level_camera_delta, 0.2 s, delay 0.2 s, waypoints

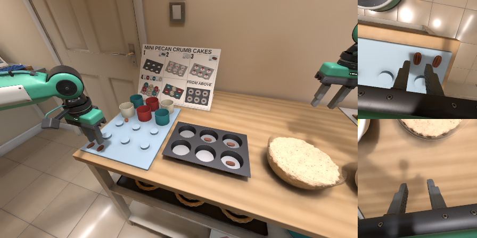R 472 242 390, 0 100 0, -95 0 30, 36. L -289 356 340, 0 100 -1, -95 0 32, 27. Base. Head -1 38. Camera 1255, 0 62 79, 100 0 0

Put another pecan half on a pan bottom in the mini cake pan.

R500500500 L500513500500500500500 B500500500
